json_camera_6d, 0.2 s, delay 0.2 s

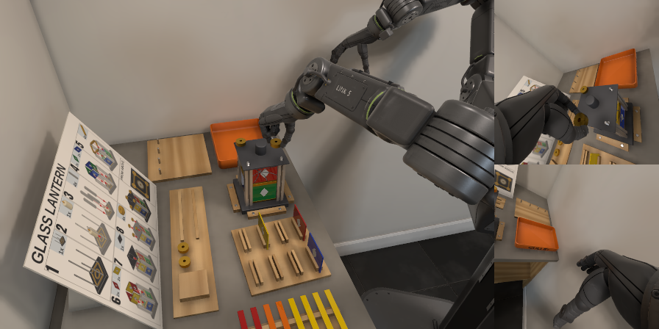R 287 -271 1022, 1 77 63, -85 -33 42, 81, tips 13 -10 103, 18 89 104, 3 90 105, -11 90 102, -24 88 86. L 65 -52 813, 1 77 64, 85 33 -41, 11, tips 13 -23 104, 13 -56 106, 6 -38 53, -8 -35 48, -18 -34 43. Base. Camera 695, -1 -77 -64
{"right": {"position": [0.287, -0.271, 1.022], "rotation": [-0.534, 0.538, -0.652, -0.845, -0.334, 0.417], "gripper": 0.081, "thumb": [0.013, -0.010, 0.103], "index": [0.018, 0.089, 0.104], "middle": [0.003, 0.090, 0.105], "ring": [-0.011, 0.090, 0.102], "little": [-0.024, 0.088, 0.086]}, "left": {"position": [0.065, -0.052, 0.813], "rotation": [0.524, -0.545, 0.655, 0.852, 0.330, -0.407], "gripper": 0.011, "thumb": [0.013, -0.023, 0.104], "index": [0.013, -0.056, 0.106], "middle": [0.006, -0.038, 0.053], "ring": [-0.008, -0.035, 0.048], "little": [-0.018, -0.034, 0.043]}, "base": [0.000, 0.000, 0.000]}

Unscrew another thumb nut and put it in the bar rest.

{"right": {"position": [0.286, -0.271, 1.022], "rotation": [-0.535, 0.538, -0.652, -0.845, -0.334, 0.417], "gripper": 0.081, "thumb": [0.013, -0.010, 0.103], "index": [0.018, 0.089, 0.104], "middle": [0.003, 0.090, 0.105], "ring": [-0.011, 0.090, 0.102], "little": [-0.024, 0.088, 0.086]}, "left": {"position": [0.000, 0.033, 0.797], "rotation": [0.523, -0.545, 0.655, 0.852, 0.329, -0.407], "gripper": 0.000, "thumb": [0.014, -0.036, 0.101], "index": [0.015, -0.042, 0.101], "middle": [0.006, -0.037, 0.053], "ring": [-0.008, -0.034, 0.048], "little": [-0.018, -0.034, 0.043]}, "base": [0.000, 0.000, 0.000]}
